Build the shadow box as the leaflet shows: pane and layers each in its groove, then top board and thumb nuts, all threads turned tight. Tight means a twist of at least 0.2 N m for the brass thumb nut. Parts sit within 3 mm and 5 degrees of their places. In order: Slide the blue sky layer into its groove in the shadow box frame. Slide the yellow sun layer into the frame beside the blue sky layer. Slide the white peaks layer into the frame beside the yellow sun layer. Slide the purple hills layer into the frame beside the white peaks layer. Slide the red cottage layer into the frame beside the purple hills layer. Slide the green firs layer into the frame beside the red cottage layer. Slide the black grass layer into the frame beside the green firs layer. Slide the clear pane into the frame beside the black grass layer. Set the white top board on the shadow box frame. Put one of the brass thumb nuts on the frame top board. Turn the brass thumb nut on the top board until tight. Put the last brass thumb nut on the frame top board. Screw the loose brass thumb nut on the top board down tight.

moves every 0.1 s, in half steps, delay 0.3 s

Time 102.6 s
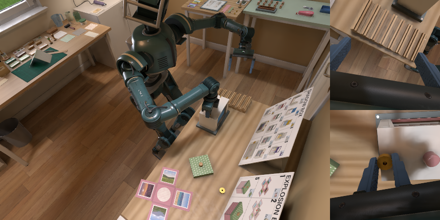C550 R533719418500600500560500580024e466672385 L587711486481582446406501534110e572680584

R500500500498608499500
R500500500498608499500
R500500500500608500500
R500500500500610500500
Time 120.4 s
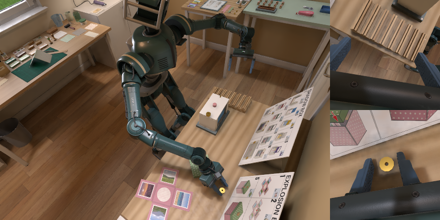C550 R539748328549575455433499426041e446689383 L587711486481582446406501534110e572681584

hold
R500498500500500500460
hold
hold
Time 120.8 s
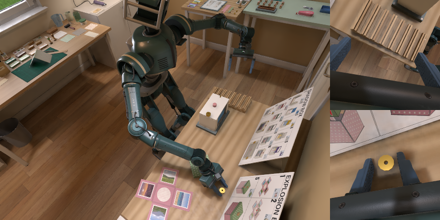C550 R539750328549575455433499426041e446690383 L587711486481582446406501534110e572681584

hold
hold
hold
hold
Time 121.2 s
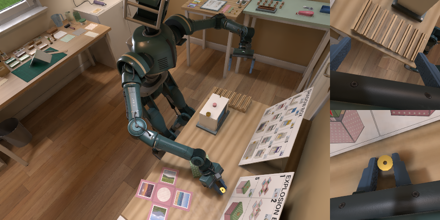C550 R539749328549575455433499426025e446690383 L587711486481582446406501534110e572681584

hold
R500478500
R500454500
R502436510
R503428526
R503426548
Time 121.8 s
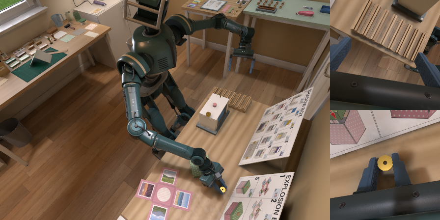C550 R539745328549575455433499426025e445688382 L587711485481582446406501534110e572681584

R506428568
R507428575
R506428577
R509432581500498500500e496474496
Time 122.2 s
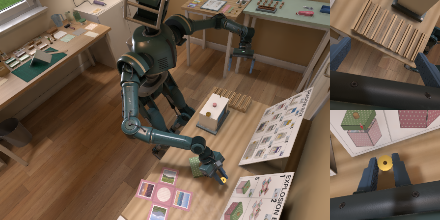C550 R540729338549575455433499426025e440683380 L587711486481582446406501534110e572681584

R509440585500494500500
R510456595502486501500
R511474602502478501500
R513488607500470500500
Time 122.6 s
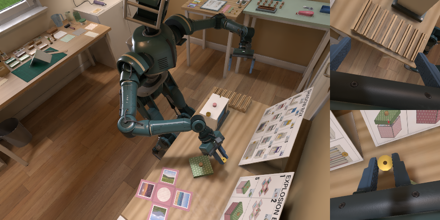C550 R541714355550574456435499424025e439678379 L587711486481582446406501534110e572681584

R512496609501466498500
R511502611503466499500
R511502611502466501500e513500500
R511502611502466501500e520500501
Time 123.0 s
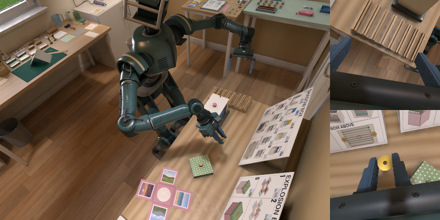C550 R544710378558574467451499413025e440678379 L587711486481582447406501534110e572681584

R511502611502464501500e530502504
R509502610500464500500
R509500612500466500500
R509500612502466501500
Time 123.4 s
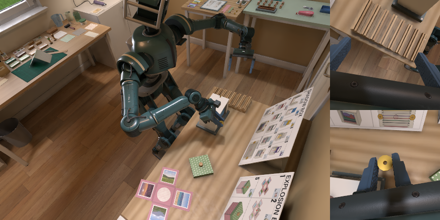C550 R547711403564575484476500403025e444678380 L587711486481582447406501534110e572681584

R509502610502466501500
R508502609500466500500
R507502606500466500500e553502515
R506500586501472498500
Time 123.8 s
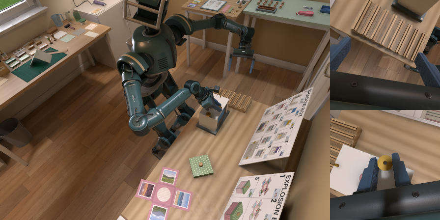C550 R549711427566575501501500400025e454681382 L587711486481582447406501534110e572681584

R502500562501480498500
R501500534502490501500
hold
hold
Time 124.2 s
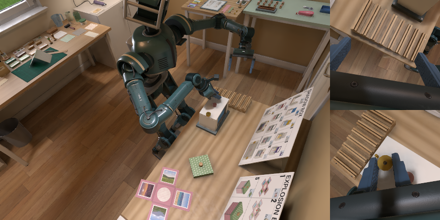C550 R551711446565575514522499402025e463681385 L587711486481582447406501534110e572681584

hold
hold
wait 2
R513504505
R525510508
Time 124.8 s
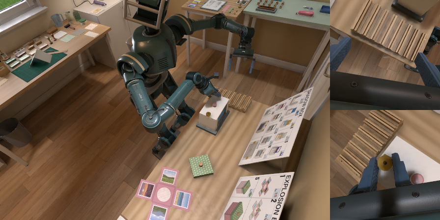C550 R551711447564575516523500403025e464681385 L587711486481582446406501534110e572681584

R523512507
R513512505
R506512501
R502514501
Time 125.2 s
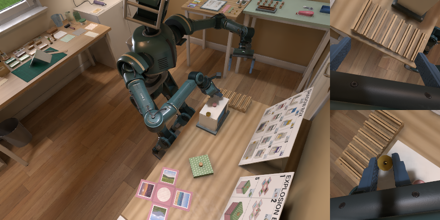C550 R555713448564575516523500403025e468683387 L587711486481582447406501534110e572681584

R500514500
R500514500
R498510499498500499500
R498502499
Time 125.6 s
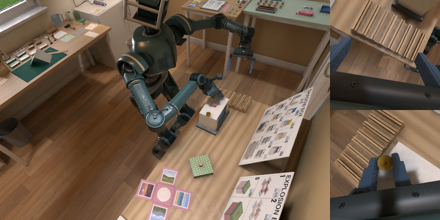C550 R555716449565575516523500403025e468684387 L587711486481582446406501534110e572681584

hold
hold
R498500499500500500513
hold
hold
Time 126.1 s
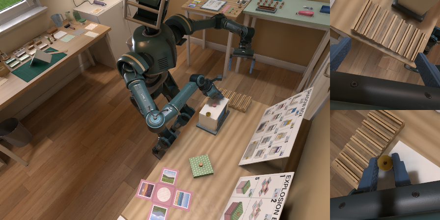C550 R556717449565575515523499403025e468685387 L587711486481582446406501534110e572681584

hold
R502500501498498504500
R502500501495496509500
R500502500494492517500
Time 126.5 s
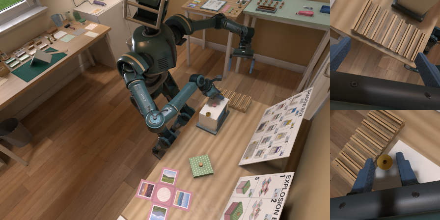C550 R555717449565575515523500403038e467685387 L587711486481582446406501534110e572681584

R497504501490488524500
R498502499488488528500
R500502500487488529500
R498504499487486529500
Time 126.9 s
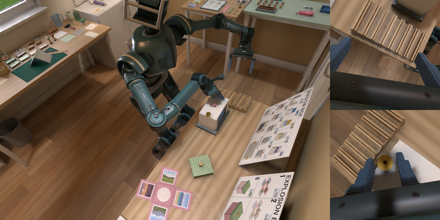C550 R555717449557581515528498404038e472681389 L587711486481582446406501534110e572681584

R497502501487486529500
R498500499486486529500
R498500499486486529500
R496502498487488529500
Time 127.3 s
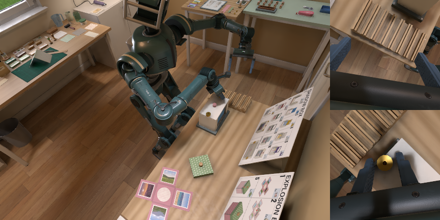C550 R555718449536593512538497408038e481675393 L587711486481582447406501534110e572681584

R498500499487488529500
R498500499489488526500
R498498499491490518500
R499500497492470512500
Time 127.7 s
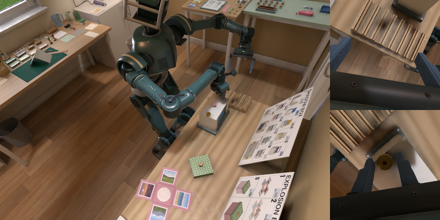C550 R554718448513599505548498412038e490671400 L587711486481582447406501534110e572681584

R501500498497430505500
R500500500500400500500
R500500500500392500500
R500500500500390500500
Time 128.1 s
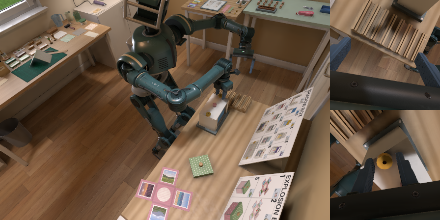C550 R554718448500600500565500424038e494669404 L587711486481582447406501534110e572681584

R502500501500390500500
R500500500500390500500
R500500500502390501500
R500500500502390501500
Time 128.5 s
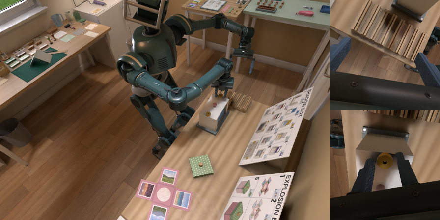C550 R554718448500600500600500495038e494668404 L587711486481582446406501534110e572681584

R500500500500390500500
R498500499500390500500
R500500500500390500500
R500500500500414500500
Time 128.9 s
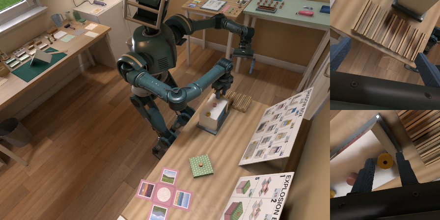C550 R554718448500600500571500571038e494668404 L587711486481582446406501534110e572681584

R500500500500460500500
R500500500500490500500
hold
hold
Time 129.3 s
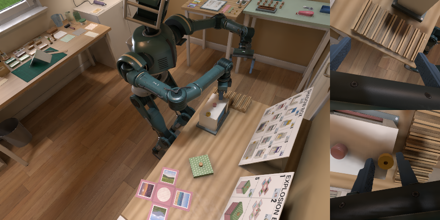C550 R554718448501600500509500600038e494667403 L587711486481582446406501534110e572681584

hold
R499502502500510500481
R501502503500526500500
R501502503500558500500
R500500500500588500500
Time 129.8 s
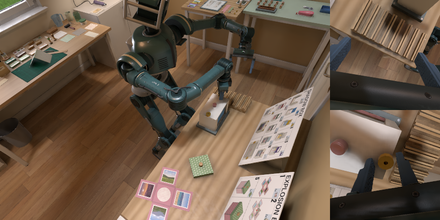C550 R554718448501600500509500600038e494668403 L587711486481582446406501534110e572681584

R500500500500602500500
R500500500500604500500
R500500500500606500494
R500500500500606500500
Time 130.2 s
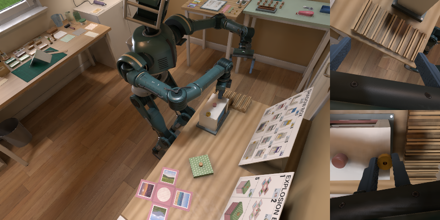C550 R554718449501600500556500583024e494668404 L587711486481582446406501534110e572681584

R500500500500604500500
R500500500500604500500
R500500500500606500500
R500500500500606500500
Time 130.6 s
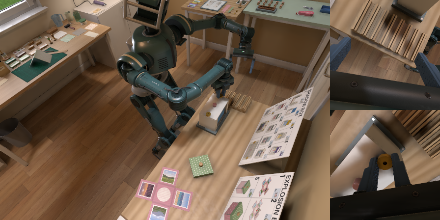C550 R554718449500600500598500518023e494668404 L587711486481582446406501534110e572681584

R500502500500606500500
R500502500500606500500
R500502500500604500500
R500502500500604500500
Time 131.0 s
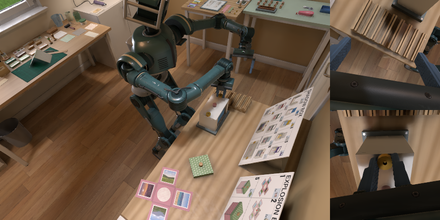C550 R554718449500600500582500442023e494669404 L587711486481582446406501534110e572681584

R500502500500606500500
R500502500500606500500
R500502500500606500500
R500502500500606500500
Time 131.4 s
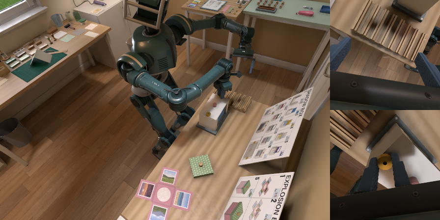C550 R554718449501600500516500401023e494669404 L587711486481582446406501534110e572681584

R500502500499604502500
R500502500499604502500
R500502500500606500500
R500502500500606500500
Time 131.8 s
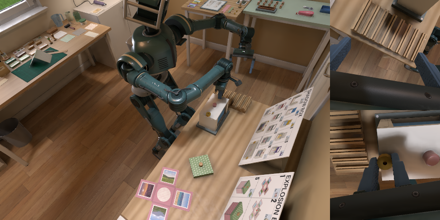C550 R554718449501600500440501420023e494670404 L587711486481582446406501534110e572681584

R500502500500604500500
R500502500500606500500
R500502500499606502500
R500502500499598502500
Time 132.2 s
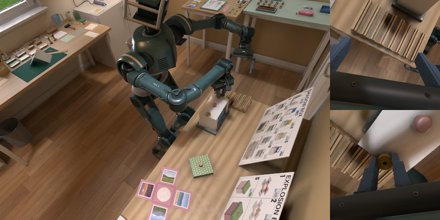C550 R554718449501600500401501487023e494671404 L587711486481582446406501534110e572681584

R500502500500560500500
R500502500500522500500
hold
hold
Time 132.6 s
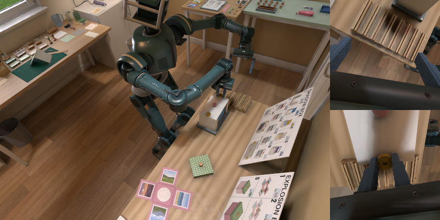C550 R554719449500600500417500556023e494672404 L587711486481582446406501534110e572681584

R500502500500488500512
R500502500500474500500
R500502500500440500500
R500500500500408500500
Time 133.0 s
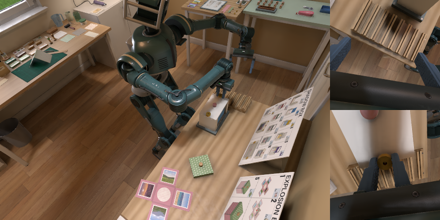C550 R554719449500600500419500559023e494672404 L587711486481582446406501534110e572681584

R500498500500394500500
R500498500500392500500
R500498500500392500500
R500500500500392500500
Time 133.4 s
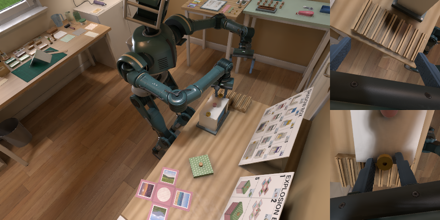C550 R554719449500600500401500511035e494671404 L587711486481582446406501534110e572681584

R500500500500392500500
R500500500500392500500
R500500500500392500500
R500500500500390500500
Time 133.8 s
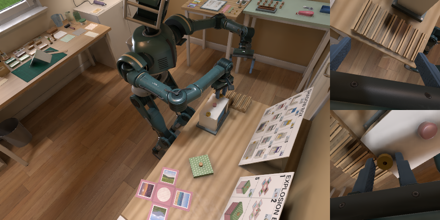C550 R554719449500600500424500435035e494670404 L587711486481582446406501534110e572681584

R500500500500392500500
R500500500500392500500
R500500500502392501500
R500500500502392501500
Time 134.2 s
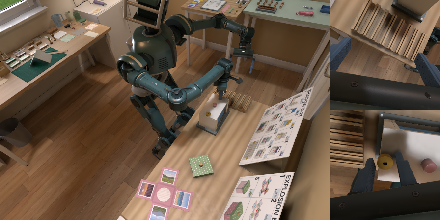C550 R554719449500600500496500400035e494669404 L587711486481582446406501534110e572681584

R501500498500392500500
R500500500500392500500
R500500500500392500500
R500500500500390500500
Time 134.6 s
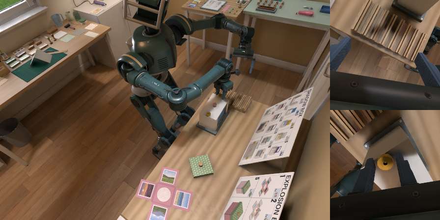C550 R554719449500600500570500429035e494669404 L587711486481582446406501534110e572681584

R500500500500390500500
R500500500500392500500
R500500500500392500500
R500500500500392500500
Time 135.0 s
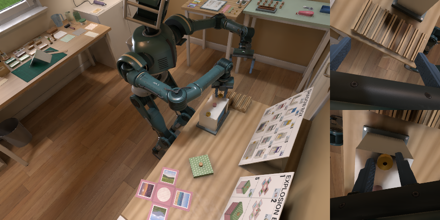C550 R554719449501600500600499503035e494668404 L587711486481582446406501534110e572681584

R500500500499392502500
R500500500499392502500
R500500500502392501500
R500500500502392501500
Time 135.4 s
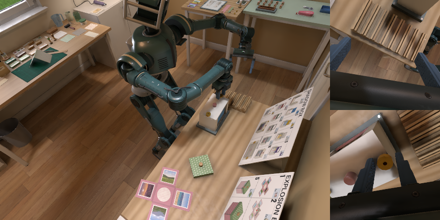C550 R554719449501600500566500575035e494668404 L587711486481582446406501534110e572681584

R500500500500392500500
R500500500500400500483
R500500500
R500500500500504500500
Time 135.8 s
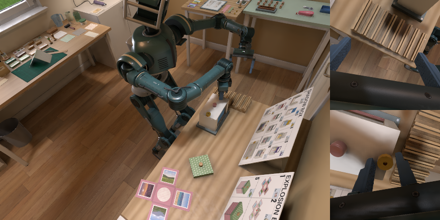C550 R554719449500600500490500599035e494667404 L587711485481582446406501534110e572681584

R500500500500554500500
R500500500498590499500
R500500500498606499500
R500500500500608500493
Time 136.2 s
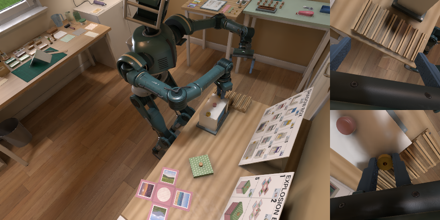C550 R554719449500600500467500594025e494667404 L587711486481582446406501534110e572681584

R500500500500608500500
R500500500500608500500
R500500500500610500500
R500500500500610500500
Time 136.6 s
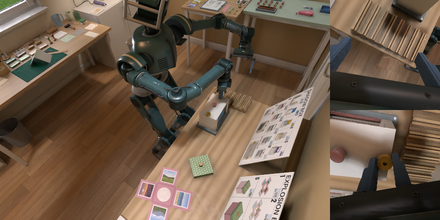C550 R554719449500600500543500590025e494668404 L587711486481582446406501534110e572681584

R500500500498608499500
R500500500498608499500
R500500500500608500500
R500500500500608500500
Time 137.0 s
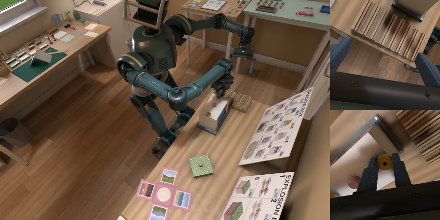C550 R554719449500600500596500529025e494668404 L587711486481582446406501534110e572681584

R500500500500608500500
R498500499500608500500
R498500499500608500500
R498500499500608500500
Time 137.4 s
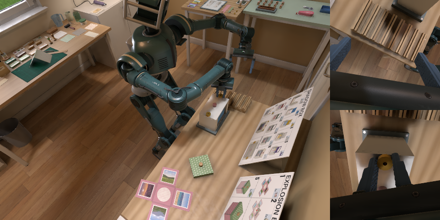C550 R554719449500600500587500451025e494668404 L587711486481582446406501534110e572681584

R498500499498608499500
R500502500498608499500
R500502500500608500500
R498502499500608500500
